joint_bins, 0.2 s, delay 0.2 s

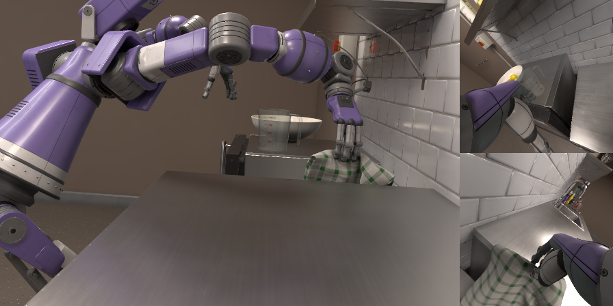R joints -3 114 13 69 84 -93 115, 396 -661 973, 0 0 -100, -59 -80 0, 0, tips 17 43 122, 26 58 126, 3 58 126, -13 51 122. L joints 140 8 -82 101 73 -98 91, 476 -96 1073, 0 0 -100, -100 0 0, 96, tips 15 12 123, 21 -106 124, 4 -106 125, -13 -107 122. Torso joints 360. Camera -613 -1390 1144, 66 74 -15, 75 -66 6

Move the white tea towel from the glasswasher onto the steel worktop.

140 117 119 115 118 129 118 0 128 128 128 128 128 128 128 128 128 128 128 128 128 128 128 128 128 128 128 255 128 128 128 128 128 128 128 128 128 128 128 128 128
